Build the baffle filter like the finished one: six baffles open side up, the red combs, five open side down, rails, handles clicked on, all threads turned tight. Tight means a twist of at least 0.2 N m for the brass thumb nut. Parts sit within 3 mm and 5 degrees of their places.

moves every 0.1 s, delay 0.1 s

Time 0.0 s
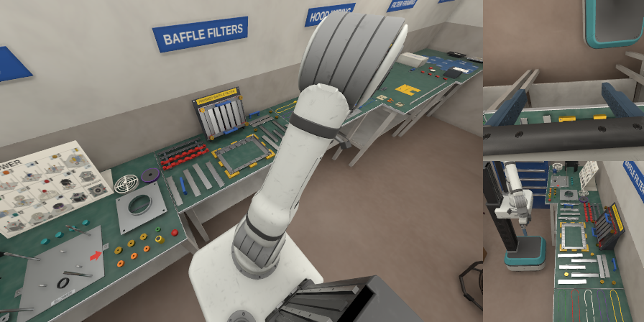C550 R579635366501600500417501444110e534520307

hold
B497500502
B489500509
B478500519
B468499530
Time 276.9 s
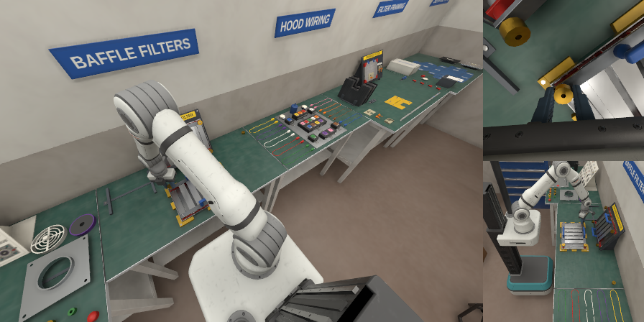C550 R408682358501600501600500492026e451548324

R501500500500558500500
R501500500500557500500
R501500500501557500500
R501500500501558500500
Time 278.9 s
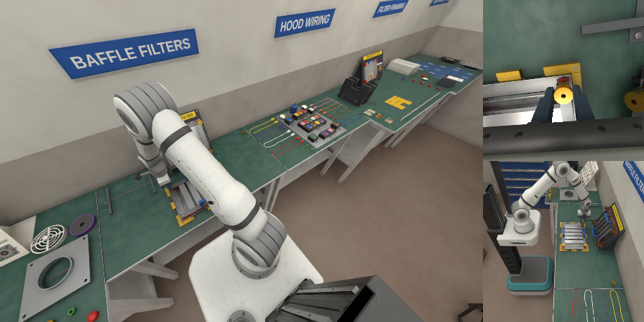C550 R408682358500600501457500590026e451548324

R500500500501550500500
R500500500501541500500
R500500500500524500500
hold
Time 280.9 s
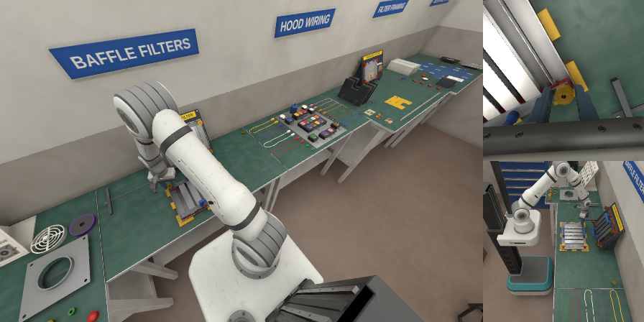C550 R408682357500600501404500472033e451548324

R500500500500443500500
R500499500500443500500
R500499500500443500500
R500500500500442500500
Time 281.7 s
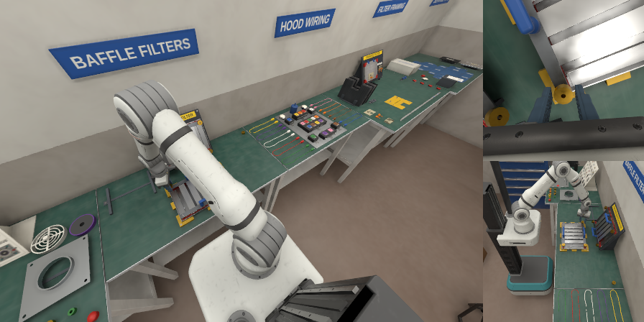C550 R408682358500600501538501407033e451548324

R500500500500442500500
R501499500500443500500
R501499500500443499500
R500500500500443500500
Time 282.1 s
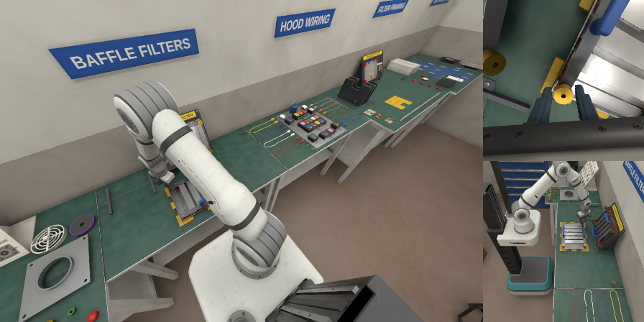C550 R408682358500600501594500466033e451548324

R500500499499444500500
R500500500499450500500
R500499500500464500487
R500500500500500500500
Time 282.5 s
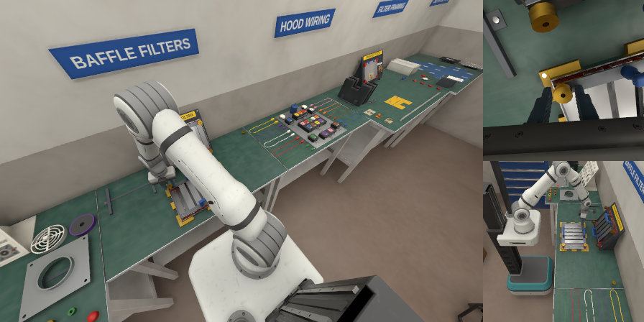C550 R408682358500600500590500543033e451548324

R500500500500536500500
R500500500500554500500
R500500500501557500500
R500500500501557500500
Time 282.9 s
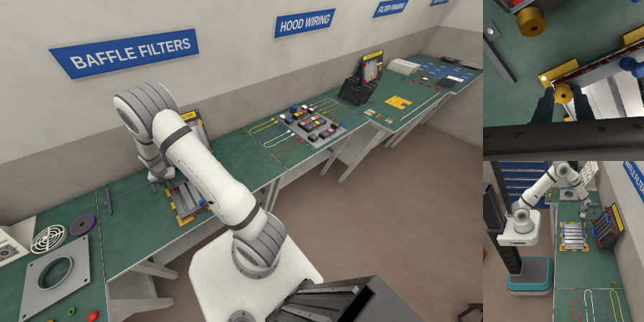C550 R408682358500600500599500512026e451548324

R501500500500558500500
R501500500500558500500
R501500500500558500500
R501500500500557500500
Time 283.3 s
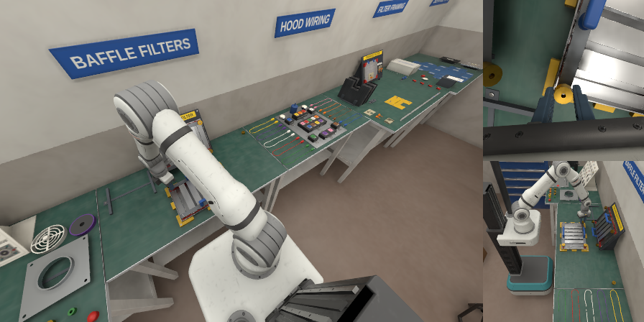C550 R408682358500600501576500434026e451548324

R501500500501557500500
R501500500501558499500
R501500500500558499500
R501500500500557500500
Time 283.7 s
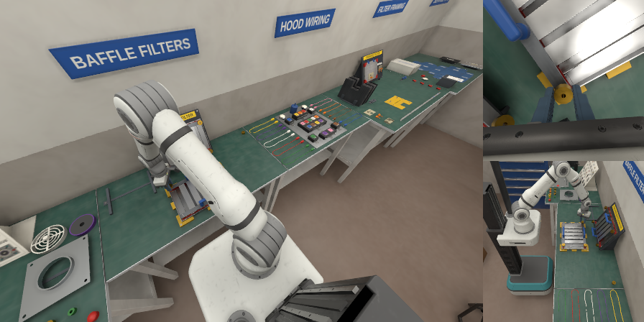C550 R407682358500600501502501400026e451548324

R501500499501557500500
R501500499501558500500
R501500499500558500500
R501500499500557500500
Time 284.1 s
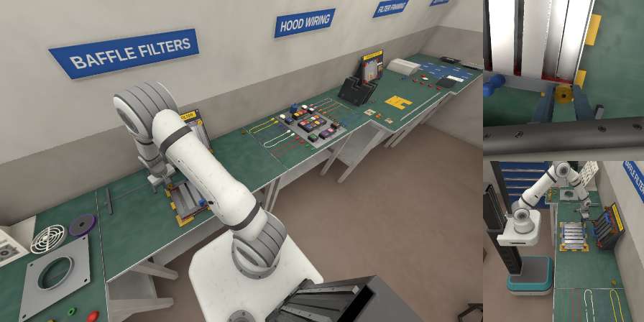C550 R407682358500600501427501432026e451548324

R501500499500557500500
R501500499500558500500
R501500499500558500500
R500500499500557500500
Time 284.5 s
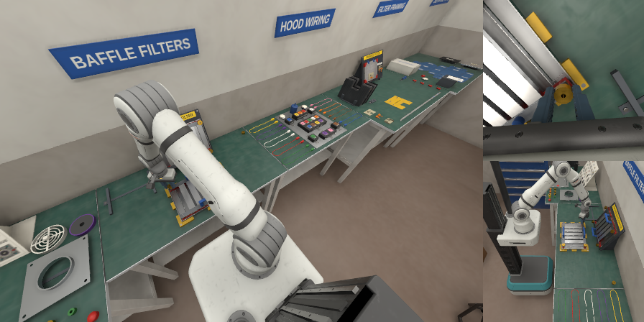C550 R408682358500600501400500498026e451548324

R500500499500557500500
R500500499500558500500
R500500499501558500500
R500500499501557499500
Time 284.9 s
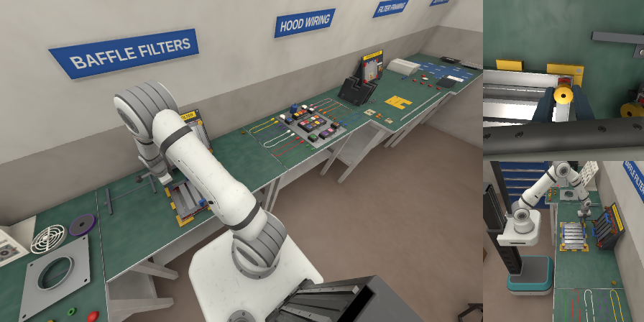C550 R408682358500600500440500580026e451548325

R500500499500556500500
R500500499500550500500
R500500500500541500500
R500500500500524500500
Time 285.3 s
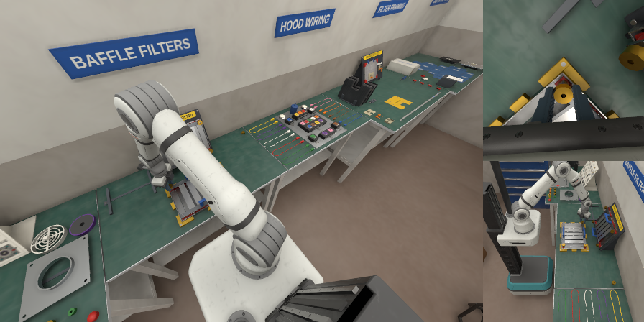C550 R408682358500600500515499599026e451548324

hold
hold
hold
R500500500500477500510
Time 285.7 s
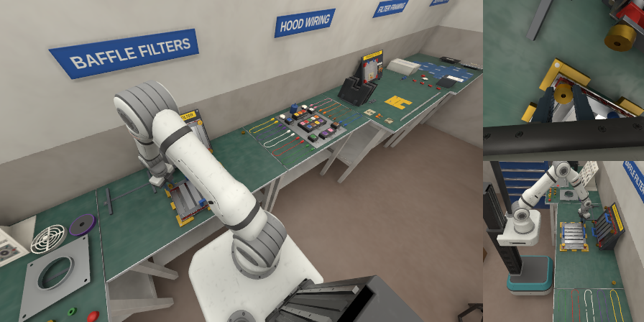C550 R408682358500600500535500594026e451548325

R500500500500453500507
R500500500500443500500
R500500500500443500500
R500500499500443500500
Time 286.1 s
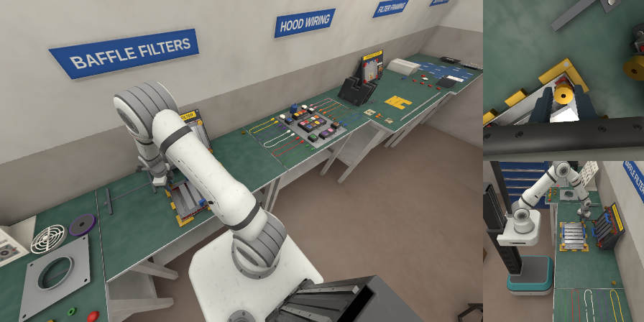C550 R408682358500600501483499598033e451548324

R500499499499442500500
R500499500499442500500
R500500501500443500500
R501500500500443500500
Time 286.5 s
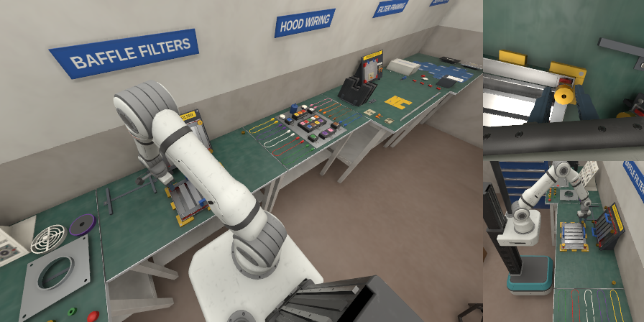C550 R408682357500600500415500553033e451548324

R501500499500443500500
R500500500499442500500
R500500500499442500500
R500500500500443500500
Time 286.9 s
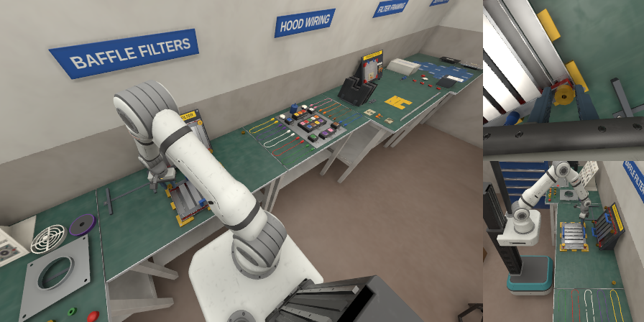C550 R408682357500600501404500472033e451548324

R500499500500443500500
R500499500500443500500
R500500500500443500500
R500500500500442500500
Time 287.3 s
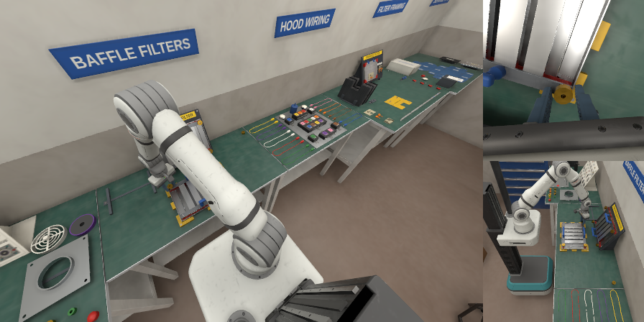C550 R408682358500600501456501410033e451548324

R500500500500442500500
R500500500499443500500
R500500500499443499500
R500500500500442500500
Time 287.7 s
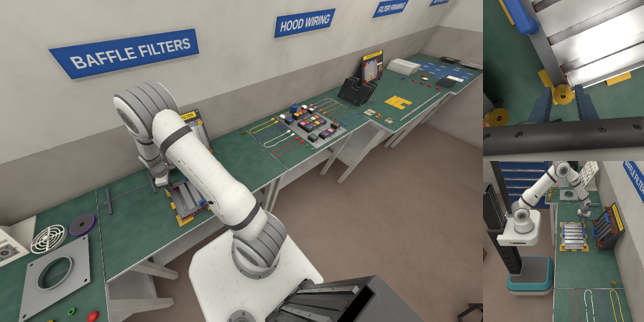C550 R408682358500600500537500407033e451548325

R500500499500442500500
R501499500500443500500
R500499500500443500500
R500500500500443500500
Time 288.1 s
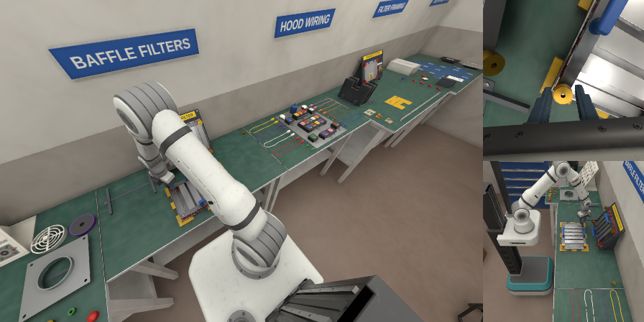C550 R408682357501600501594500466033e451548324

R500500500499444500500
R500500500499450500500
R500500500500463500482
R500500500500499500500
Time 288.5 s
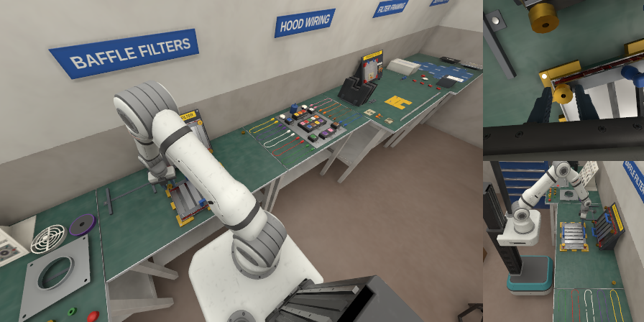C550 R408682358501600500590499543033e451549324

R500499500500536500500
R500499500500554500500
R500499500501558500500
R501499500501558500500
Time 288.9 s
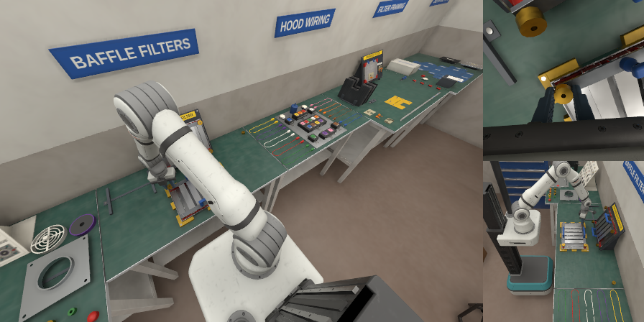C550 R408682357501600500599499512026e451549324

R501499500501557500500
R501499500501557500500
R501499500501558500500
R501499500500558500500
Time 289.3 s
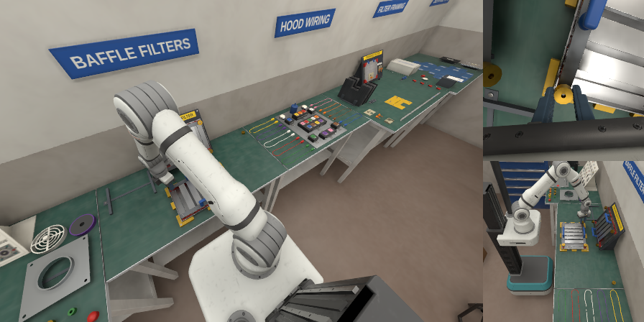C550 R408682357500600501576500435026e451548324

R501499500500555500500
R501499500500542500500
R501499500500528500500
R501499500501520500500
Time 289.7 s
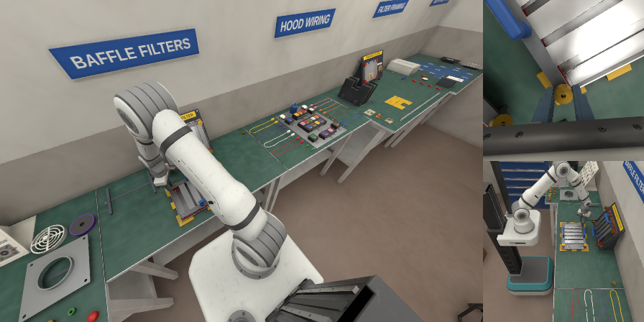C550 R408682358500600500510500401026e451549325

R501499500501519500500
R501499500500519500500
R501499500500521500500
R501499500500534500500
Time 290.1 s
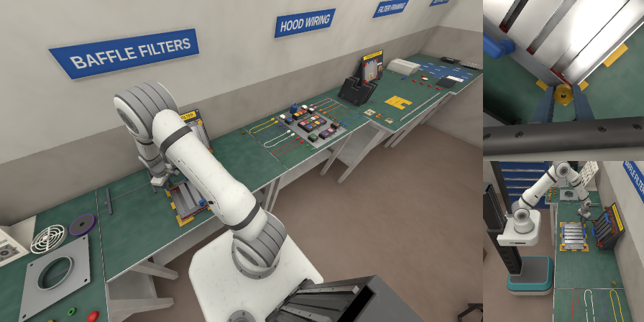C550 R408682358500600501481501402026e451549325

R501499500500548500500
R501499500501556500500
R501500500501558500500
R501500500500557499500
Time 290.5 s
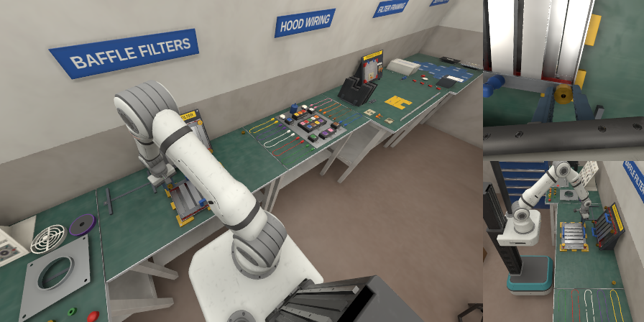C550 R408682358500600501427500432026e451548325

R501500500500557499500
R501500500501558500500
R501499500501558500500
R501500499500557499500
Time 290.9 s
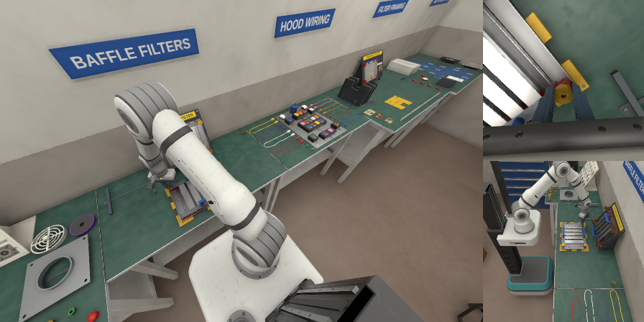C550 R408682358500600501400500509026e451549325

R501500499500557499500
R500499500500557499500
R500499500500558500500
R500500500501558500500
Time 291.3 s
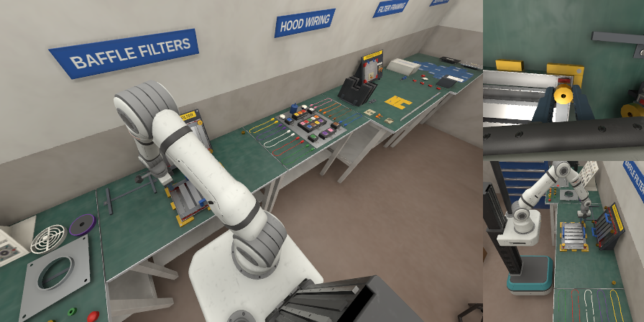C550 R408682358500600501439500580026e451549325

R500500500501555500500
R500500500500491500500
hold
hold
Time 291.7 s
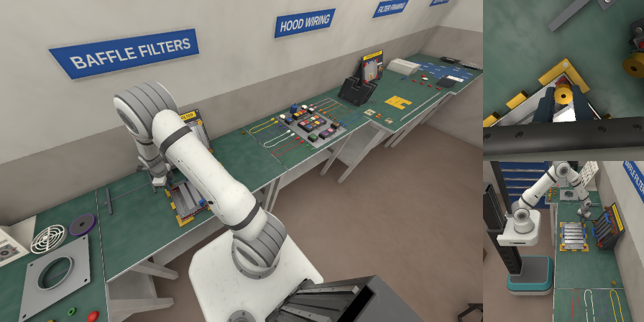C550 R408682358500600501486499599024e451549325

hold
hold
R500500500500511500500
R500500500500521500500
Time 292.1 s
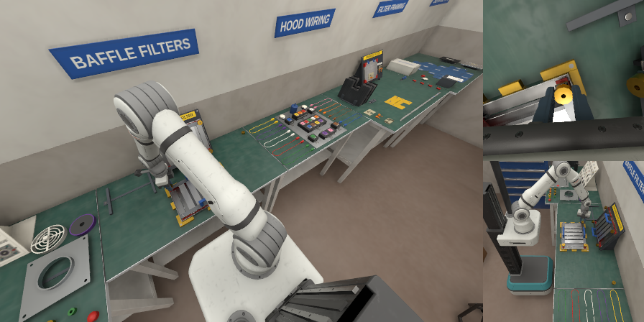C550 R408682358500600501470499595024e451549325

R500500500500518500500
hold
hold
hold
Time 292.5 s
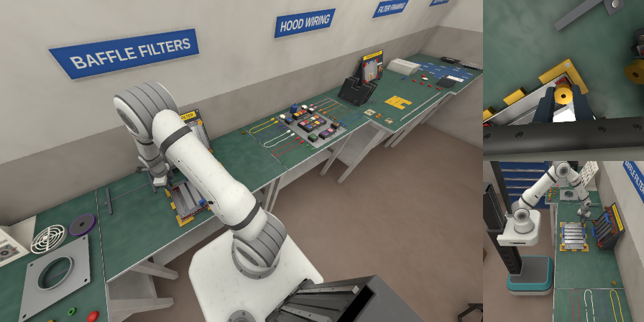C550 R407682358500600501489499599024e451549325

R500500500500497500512
R500500500500490500500
R500500500500472500500
R500499500499454500500
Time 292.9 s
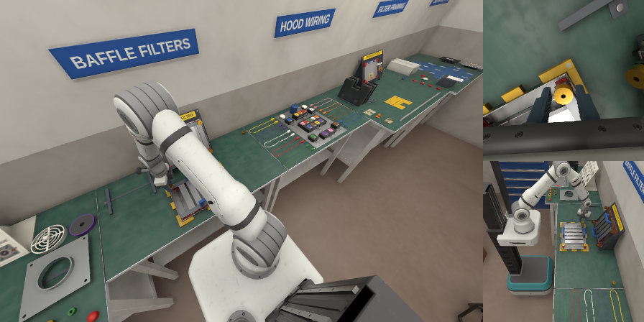C550 R407682358500600501478499598036e451549325

R501499500499445500500
R501500500500443500500
R500500500500443501500
R500498499499446500500
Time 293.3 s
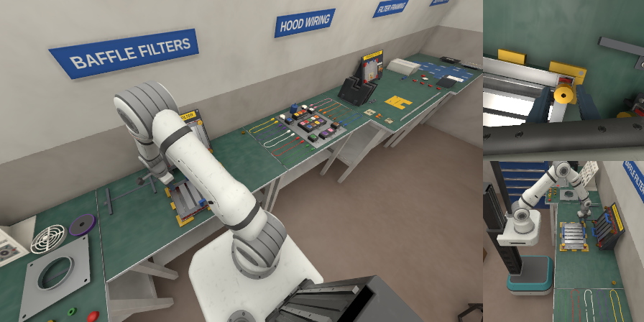C550 R408682358500600501415500553036e451549325

R500490500500463500500
R501481501500481500500
R508472508500487500500
R518470517500484500500
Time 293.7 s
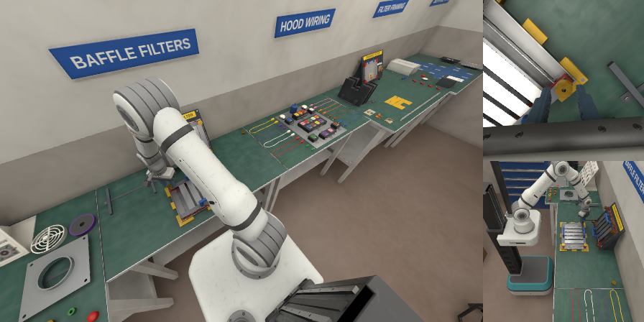C550 R408677358500600501400500508036e453546323

R529479527500483500500
R537491534499483500522
R540499538499484500500
R541500539500484500500
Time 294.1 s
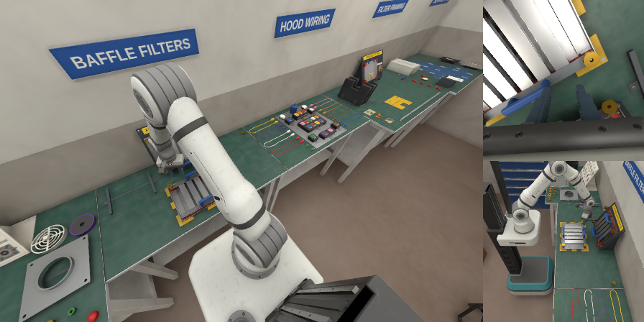C550 R421670370500600500401500483036e462541326

R542500538501484500500
R542500538501484500500
R541500538500483500500
R541500538500483500500
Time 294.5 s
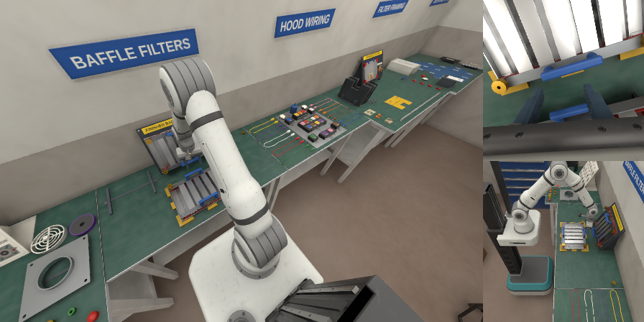C550 R439670386500600500408500461058e472541335

R541500538500484500500
R541500538500484500500
R541500538501484500500
R541500538501484499500
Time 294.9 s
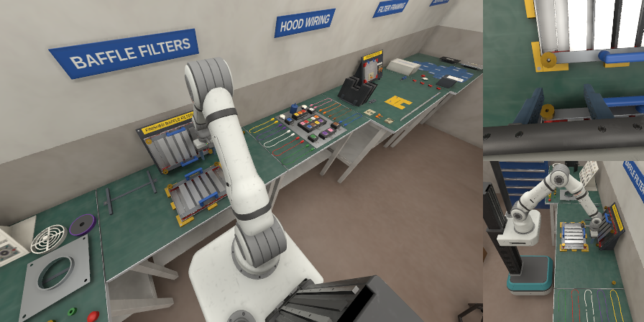C550 R456670402499600500420499440058e481543343

R541500538500484499500
R540500540500483500500
R538501541500483500500
R536500542501483500500
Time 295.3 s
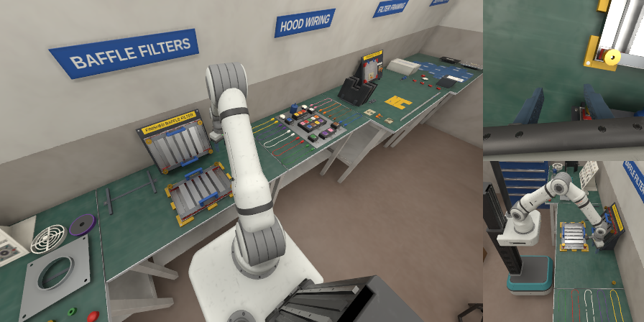C550 R474670419500600499437499423058e491548352

R533500545501483500500
R531500547500482500500
R528501549500482500500
R525501550501482500500
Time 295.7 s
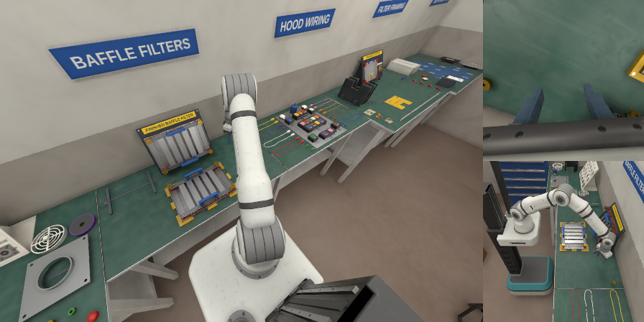C550 R488670438500600499459499409058e498558361

R524501550501482500500
R524503549501482500500
R522510545501483500500
R520516541501485500500
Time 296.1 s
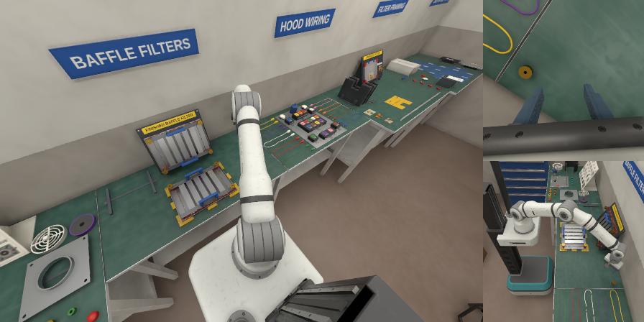C550 R498671459500600499484499401058e504576371

R514520529501490500500
R507521515501495500500
R501513505501498500500
R500505502
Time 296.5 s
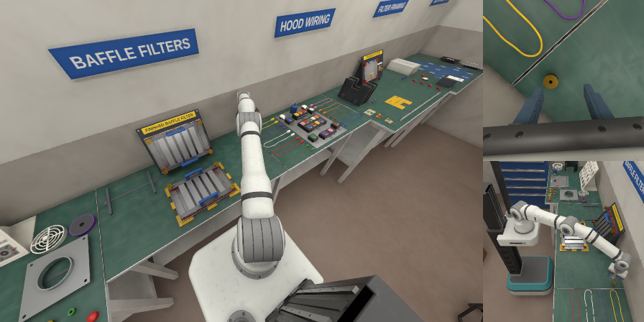C550 R503679468500600499497499400058e507599378

hold
hold
hold
hold
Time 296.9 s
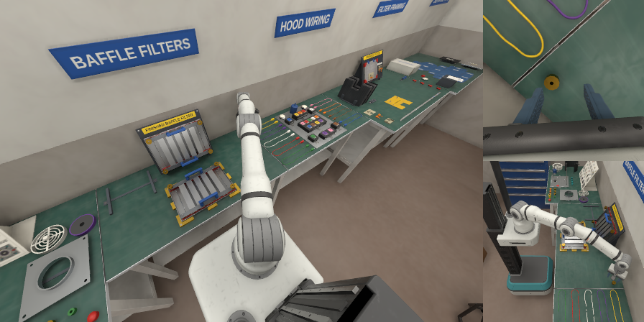C550 R503680469500600500497500400058e507602378

R500500500500503500524
R499502499500506500500
R499505499500511500500
R499508499500514500500
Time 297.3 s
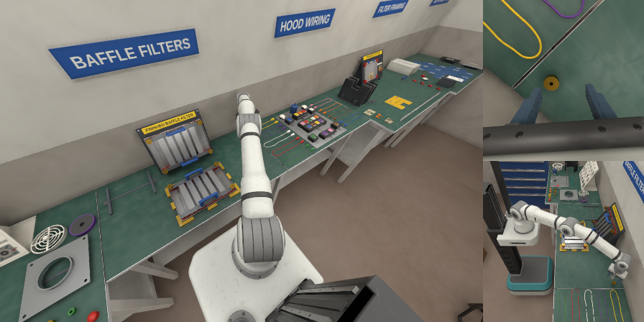C550 R503681469500600500493500400063e507601378

R499515500500511500500
R499521500500506500500
R499521500
R500516500
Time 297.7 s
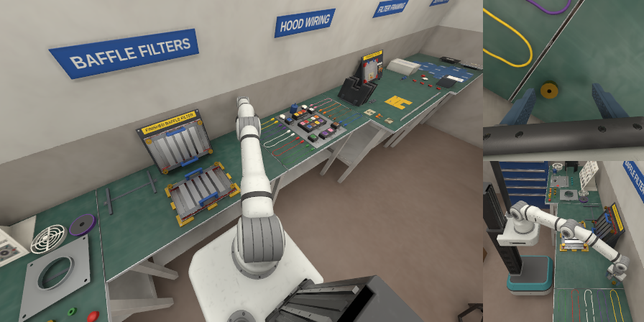C550 R503688469500600500477500403082e507605379

R500508499
hold
hold
R500499500500500500460
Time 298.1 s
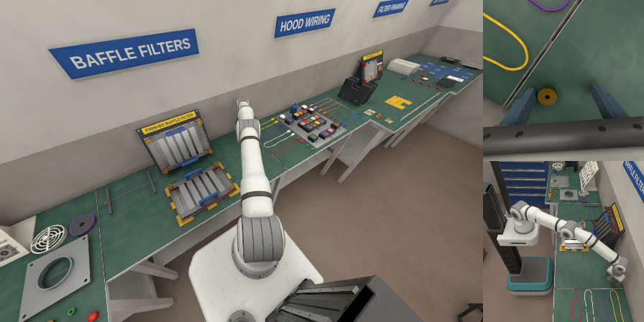C550 R503691469500600500477500403082e507608379

R500500500500501500460
R500500500500501500460
R500500500500500500460
R501499500500499500460
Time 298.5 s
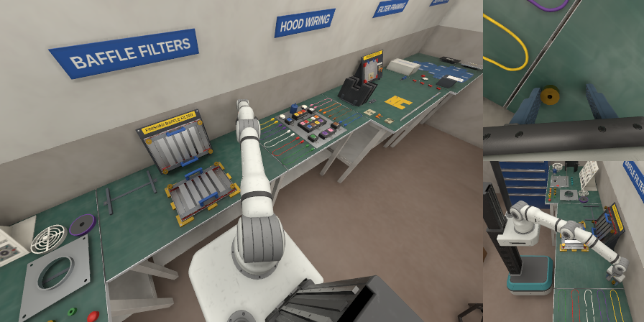C550 R503691469500600500476500403060e507608379

R501500500500500500465
hold
hold
hold
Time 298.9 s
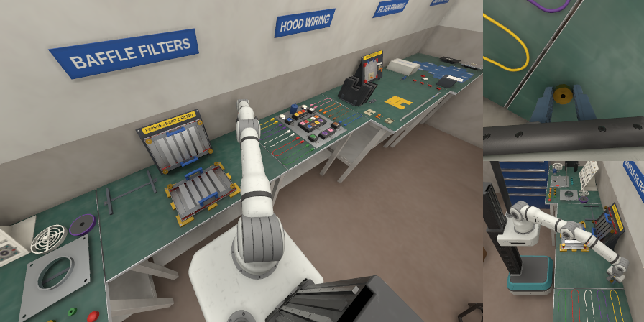C550 R503691469500600500477500403029e507609379

hold
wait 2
R500491499500497500500
R499481499500493500500
R498467498501488500500
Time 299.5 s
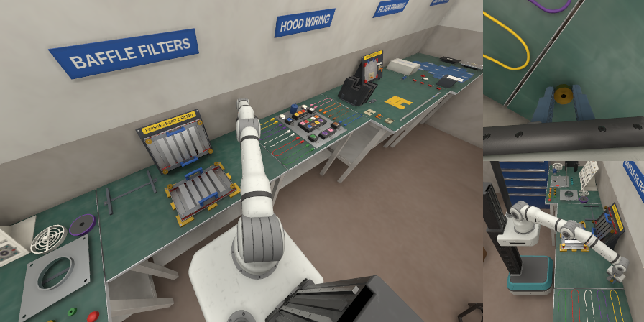C550 R503689468500600500479500402026e507608379

R497462493500483500500
R494463486500481501500
R490472477500481501500
R486482467500481500500
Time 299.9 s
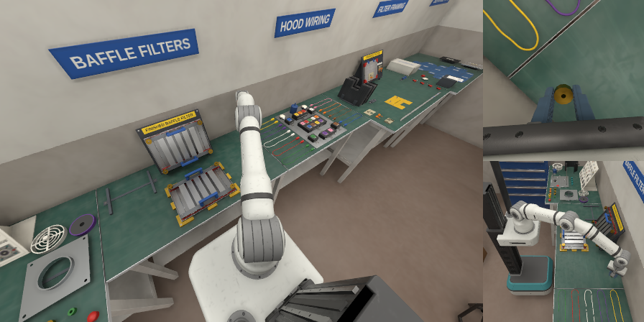C550 R501675464500600500504500400026e506591376

R482490460500481499500
R480496455500481500500
R479499453500481500500
R479500452499481500500
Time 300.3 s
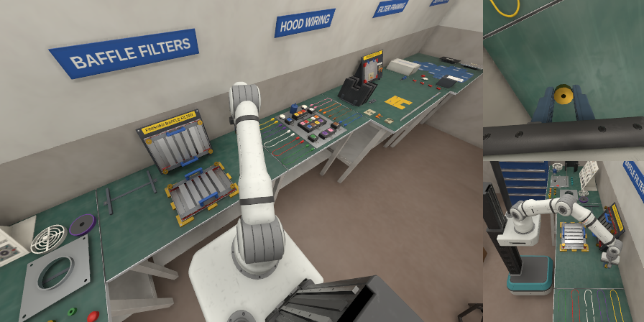C550 R493671448500600501531501405026e503569368

R478500452499481500500
R479500452499481500500
R479500451500481500500
R479500452500481500500
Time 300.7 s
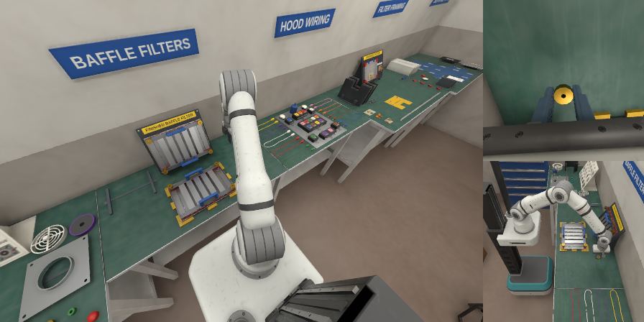C550 R484671428500600501557501418026e497555358

R479500452500481500500
R478500453499481500500
R478500453499481500500
R479500453500481500500
